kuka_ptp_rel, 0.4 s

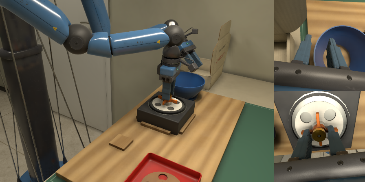R joints -42 43 54 0 -98 -146, 520 186 125, 0 0 -100, 14 -99 0, 36. L joints 48 8 102 39 -81 127, 509 486 149, 73 -11 -67, -15 -99 0, 35. Torso joints 767. Base. Camera 882 -565 557, -50 74 -46, 82 57 2

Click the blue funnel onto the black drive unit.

R: PTP_REL {A1 0.00, A2 0.16, A3 -0.23, A4 0.02, A5 0.00, A6 -18.55}
